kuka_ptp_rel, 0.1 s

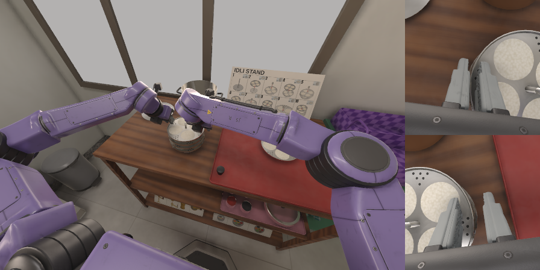R joints 110 -7 85 73 47 101 52, 541 141 907, 55 -2 -83, -3 -100 0, 30. L joints 132 72 60 117 59 81 22, 546 309 900, 55 -2 -83, -2 -100 1, 14. Torso joints 568. Base. Head 17 45. Camera 129 25 1286, 68 21 -71, 29 -96 0

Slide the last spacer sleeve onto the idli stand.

R: PTP_REL {A1 0.48, A2 4.38, A3 -0.26, A4 5.57, A5 -0.40, A6 0.73, A7 1.79}
L: PTP_REL {A1 0.20, A2 -0.30, A3 0.17, A4 -0.41, A5 0.33, A6 0.29, A7 -0.33}
